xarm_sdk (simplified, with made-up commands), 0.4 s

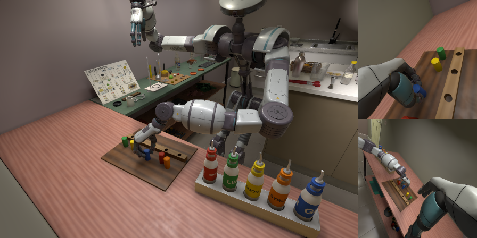R 539 -363 516, 0 0 -100, 74 68 0, 119, tips 21 -14 152, 30 130 154, 6 130 155. L 806 4 58, 0 0 -100, -93 37 0, 20, tips 21 -36 154, 34 -77 155, 9 -77 155. Base. Camera 1130 661 677, -55 -66 -52, -75 66 -4
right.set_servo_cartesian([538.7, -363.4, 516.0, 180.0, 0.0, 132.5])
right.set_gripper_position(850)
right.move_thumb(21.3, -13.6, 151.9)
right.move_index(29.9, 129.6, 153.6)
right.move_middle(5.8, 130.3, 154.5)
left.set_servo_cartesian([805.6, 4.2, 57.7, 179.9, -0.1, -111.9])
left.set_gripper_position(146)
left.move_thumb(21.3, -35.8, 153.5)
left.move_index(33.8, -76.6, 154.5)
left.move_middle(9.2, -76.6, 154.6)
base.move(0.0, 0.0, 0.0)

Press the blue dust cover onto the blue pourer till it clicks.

right.set_servo_cartesian([538.5, -363.6, 516.1, 180.0, 0.0, 132.5])
right.move_thumb(21.2, -13.5, 151.9)
right.move_index(30.0, 129.5, 153.6)
left.set_servo_cartesian([798.8, 10.6, 99.4, 179.9, -0.2, -111.9])
left.set_gripper_position(38)
left.move_thumb(22.2, -47.7, 150.8)
left.move_index(32.5, -70.3, 153.3)
left.move_middle(9.0, -71.4, 152.4)
base.move(0.1, 0.0, 0.0)
